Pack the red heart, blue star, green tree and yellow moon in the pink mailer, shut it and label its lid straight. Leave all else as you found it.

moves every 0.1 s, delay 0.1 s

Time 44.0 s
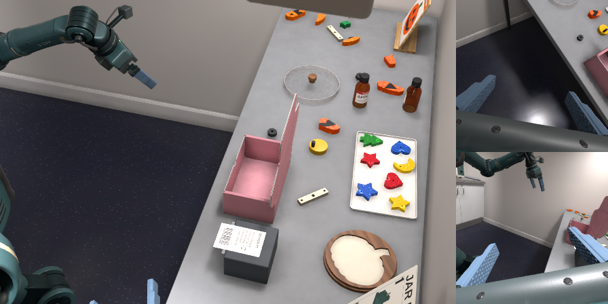C545 R455744394491507599589457511110e391762322 L451735543548583530554500416110e360722544

B501501499
B503504496
B505507492
B507510488
B509513484
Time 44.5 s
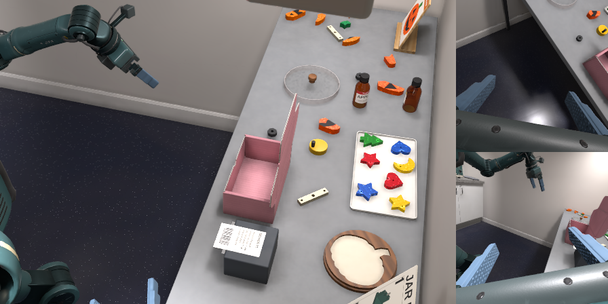C545 R455744395492507599590457510110e390762323 L453735544548583529552500415110e362722546

B511516481
B513519478
B515522475
B517524472
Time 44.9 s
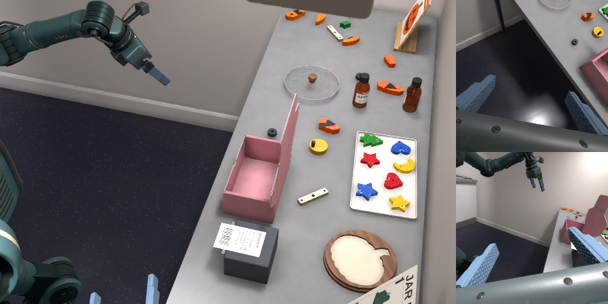C545 R455744398498507600590457505110e386762330 L462735547550583527548500412110e371722554

B518527469
B520529466
B522530464
B523532462
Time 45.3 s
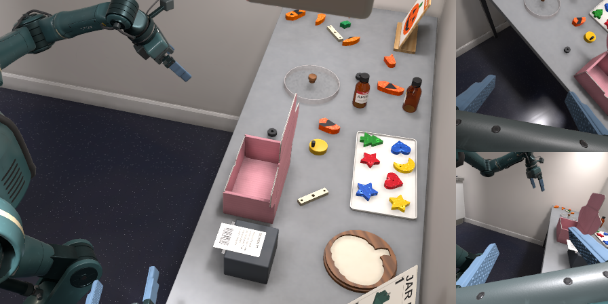C545 R456744403506507600590457498110e380762343 L474735551552583522540500408110e386722567

B524534460
B525535459
B526536458
B526536457
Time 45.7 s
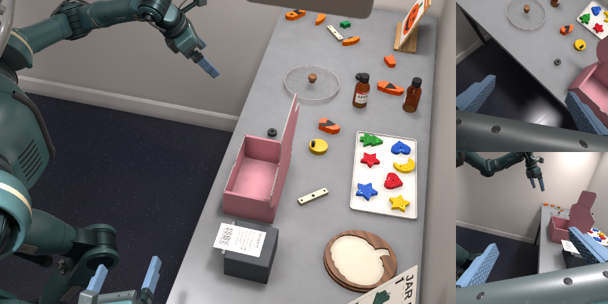C545 R457744411519507598589457486110e375762359 L495735555554583515528500404110e408722582

B527537456
B527538455
B527538455
B527537456
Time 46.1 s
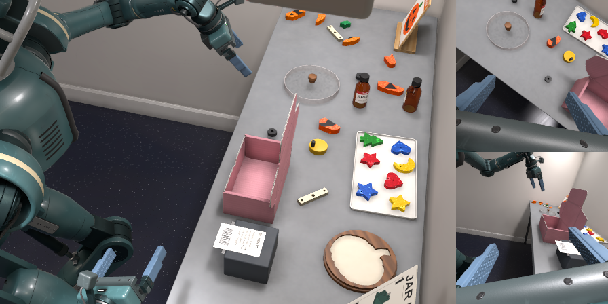C545 R459744419533507594586457474110e371762379 L517735556556583508514500401110e434722594

B527537457
B526536457
B525535458
B525534459
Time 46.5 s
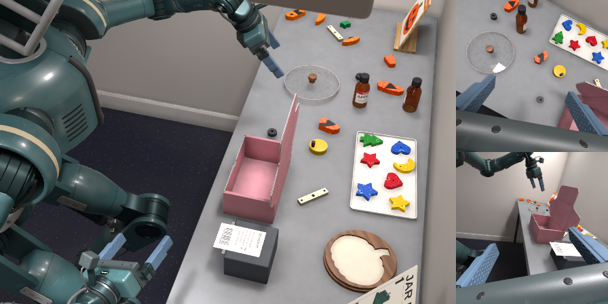C545 R463744426545507589582457462110e370762398 L538735555556583500501500400110e461722604

B524533461
B522531464
B520529466
B519527468
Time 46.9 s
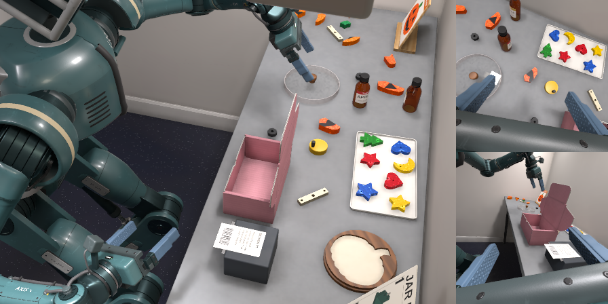C545 R467744432555507583577457453110e371762416 L557735551556583493489500401110e486722608

B517525471
B516522474
B514520477
B512517480
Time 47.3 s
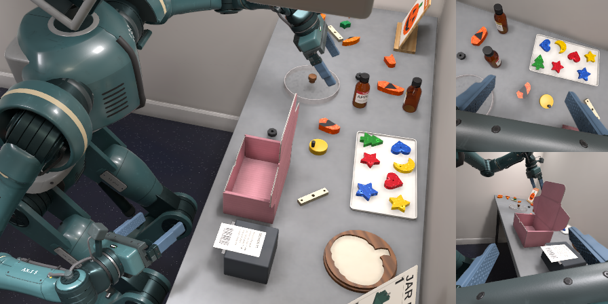C545 R470744436563507578572457446110e373762429 L571735546555583488480500402110e506722610

B509514483
B507511487
B506508490
B504505494
